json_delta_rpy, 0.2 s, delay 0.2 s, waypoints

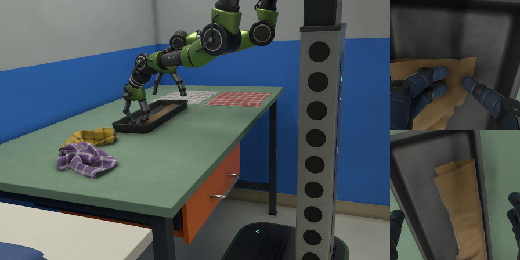R 550 -115 893, 0 0 -100, -100 2 0, 126, tips 0 -75 146, 12 74 147, -12 75 146. L 562 133 825, -1 1 -100, 100 6 -1, 16, tips 0 17 145, 12 -16 147, -12 -17 147. Base. Camera -269 1350 1204, 41 -87 -28, -91 -42 -5

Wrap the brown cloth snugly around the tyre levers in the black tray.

{"right": {"position": {"x": -0.2, "y": -0.1, "z": -0.5}, "thumb": {"thumb_x": 0.0, "thumb_y": 0.9, "thumb_z": 0.7}, "index": {"index_x": 0.0, "index_y": -0.1, "index_z": 0.1}, "middle": {"middle_x": 0.0, "middle_y": -0.1, "middle_z": -0.1}}, "left": {"position": {"x": 1.2, "y": -0.1, "z": -4.0}, "thumb": {"thumb_x": 0.0, "thumb_y": -0.7, "thumb_z": -0.8}, "index": {"index_x": 0.0, "index_y": 0.1, "index_z": 0.1}, "middle": {"middle_x": 0.0, "middle_y": 0.2, "middle_z": 0.0}}}
